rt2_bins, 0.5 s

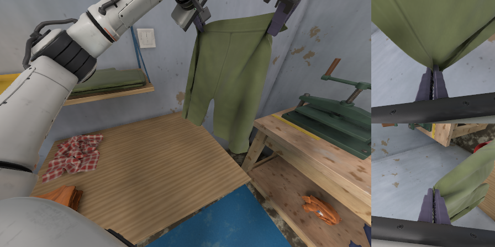R 585 6 1388, 82 7 -57, -54 46 -71, 3. L 743 254 1391, 92 8 -38, -36 55 -76, 4. Base. Head 26 37. Camera 148 38 1383, 72 35 -61, 44 -90 0

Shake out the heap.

0 128 128 128 128 128 128 248 128 128 128 128 128 128 245 128 128 128 128 128
